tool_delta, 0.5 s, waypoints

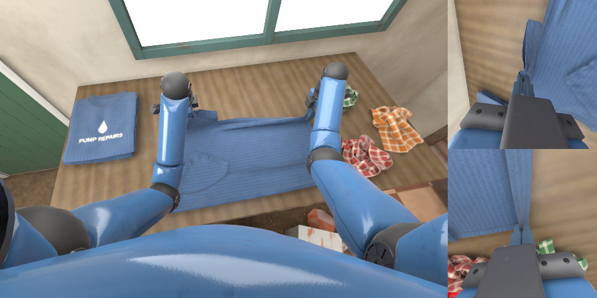R 368 678 526, 0 100 0, -18 0 98, 6. L -137 583 470, -5 93 36, 21 36 -91, 2. Base. Camera 1524, 0 88 47, 100 0 0

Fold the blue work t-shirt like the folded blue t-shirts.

R500494498500500500501 L499518492522502503498 B500500500
